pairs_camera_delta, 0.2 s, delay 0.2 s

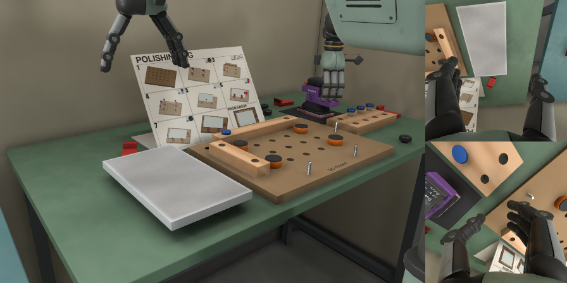R 386 -156 1208, -1 94 35, -2 35 -94, 39, tips 0 -29 145, 23 28 146, 0 28 146, -23 28 146. L -131 -156 698, 0 94 35, -89 16 -44, 126, tips 0 76 145, 23 -74 147, 0 -74 147, -23 -74 147. Base. Camera 405, 0 -93 -36

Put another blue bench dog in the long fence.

R: position x=+87 y=-17 z=+46 rotation rx=+0.3 ry=+8.0 rz=+3.1 grip=+1 thumb thumb_x=+0 thumb_y=+0 thumb_z=+0 index index_x=+0 index_y=+0 index_z=+0 middle middle_x=+0 middle_y=+0 middle_z=+0 ring ring_x=+0 ring_y=+0 ring_z=+0 | L: position x=+1 y=+0 z=+0 | base forward=+0 left=+0 turn_left=+0.0
